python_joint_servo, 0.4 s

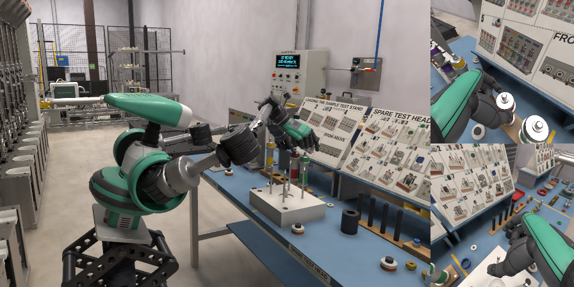R joints 145 37 -105 88 -106 90 -60, 671 -197 1080, 46 22 -86, 43 -90 0, 51, tips 15 1 125, 15 92 125, 6 43 74, -10 40 66, -21 39 59. L joints 117 -2 -83 38 49 -83 110, 790 30 980, 43 -26 -86, -48 -87 2, 20, tips 15 -22 124, 15 -70 125, 7 -44 69, -10 -40 61, -21 -39 56. Torso joints 120. Base. Camera -129 -1199 1407, 38 89 -25, 92 -39 0
right.servo_j([2.536, 0.652, -1.825, 1.530, -1.854, 1.571, -1.053])
right.gripper.move(0.051)
right.move_thumb(0.015, 0.001, 0.125)
right.move_index(0.015, 0.092, 0.125)
right.move_middle(0.006, 0.043, 0.074)
right.move_ring(-0.010, 0.040, 0.066)
right.move_little(-0.021, 0.039, 0.059)
left.servo_j([2.048, -0.038, -1.440, 0.656, 0.854, -1.449, 1.920])
left.gripper.move(0.020)
left.move_thumb(0.015, -0.022, 0.124)
left.move_index(0.015, -0.070, 0.125)
left.move_middle(0.007, -0.044, 0.069)
left.move_ring(-0.010, -0.040, 0.061)
left.move_little(-0.021, -0.039, 0.056)
torso.move(0.120)
base.move(0.000, 0.000, 0.000)

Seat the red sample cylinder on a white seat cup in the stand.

right.servo_j([2.538, 0.655, -1.824, 1.534, -1.854, 1.572, -1.052])
right.gripper.move(0.052)
right.move_middle(0.007, 0.044, 0.073)
right.move_little(-0.022, 0.039, 0.058)
left.servo_j([2.079, -0.067, -1.423, 0.599, 0.861, -1.456, 1.881])
left.gripper.move(0.005)
left.move_thumb(0.016, -0.041, 0.120)
left.move_index(0.017, -0.052, 0.120)
left.move_middle(0.007, -0.044, 0.066)
left.move_ring(-0.010, -0.041, 0.057)
left.move_little(-0.021, -0.039, 0.053)
